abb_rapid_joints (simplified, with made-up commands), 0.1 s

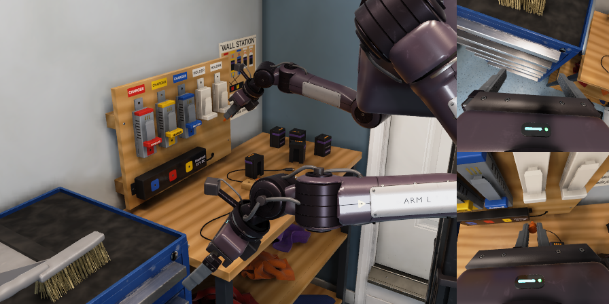R joints 6 14 25 92 -27 -55 22, 587 -457 256, 66 -18 -73, -26 -97 0, 16. L joints -42 3 22 129 -31 -43 22, 364 303 218, 65 -1 -76, 0 -100 1, 110. Torso joints 945. Base. Camera 68 941 719, 33 -87 -37, -94 -34 -3
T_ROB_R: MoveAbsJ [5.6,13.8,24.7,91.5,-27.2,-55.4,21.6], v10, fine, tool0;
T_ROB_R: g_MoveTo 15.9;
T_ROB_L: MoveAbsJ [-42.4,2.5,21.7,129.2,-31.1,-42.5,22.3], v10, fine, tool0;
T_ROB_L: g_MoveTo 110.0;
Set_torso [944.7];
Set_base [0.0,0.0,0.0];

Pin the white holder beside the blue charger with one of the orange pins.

T_ROB_R: MoveAbsJ [3.8,14.4,24.0,94.7,-22.7,-47.4,20.1], v300, fine, tool0;
T_ROB_R: g_MoveTo 0.0;
Set_base [-0.1,0.0,0.0];
